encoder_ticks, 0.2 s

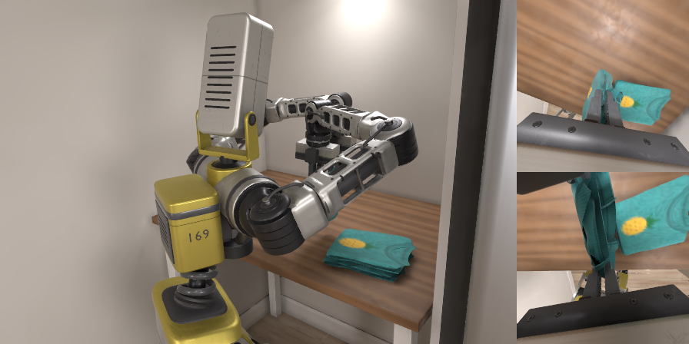R joints 111 1 -86 93 -67 88 -120, 323 97 1018, -3 9 -100, 55 -83 -9, 8. L joints 112 38 -94 96 108 -103 -87, 434 171 1017, -5 7 -100, 56 -83 -9, 7. Torso joints 338. Base. Camera -249 -858 1424, 37 88 -31, 91 -40 -6
3316,2063,1071,3106,1290,3051,678,8,3318,2480,980,3143,3278,882,1055,7,338,0,0,2048

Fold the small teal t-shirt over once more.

3314,2039,1074,3087,1288,3054,661,5,3320,2514,981,3166,3278,876,1070,7,338,0,0,2030
